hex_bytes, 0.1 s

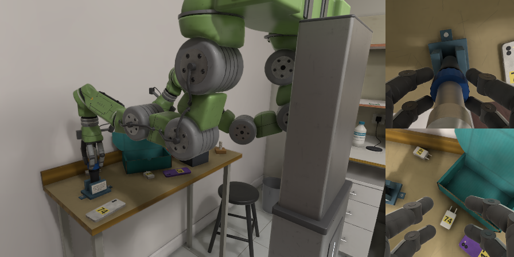R -174 249 1006, -52 82 26, 45 0 89, 34, tips 18 -25 147, 18 25 146, -18 25 146, -18 -25 146. L -373 366 861, -1 100 0, 63 1 -78, 35, tips 18 25 147, 18 -26 147, -18 -27 146, -18 26 146. Base. Camera 492, 0 25 97, 100 -2 0

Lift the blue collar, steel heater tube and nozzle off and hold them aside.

800800800800800800B898008008008008008008008008008008008008027FB7FE800800800CA78007E080080081D8008008228008007DE800800800800
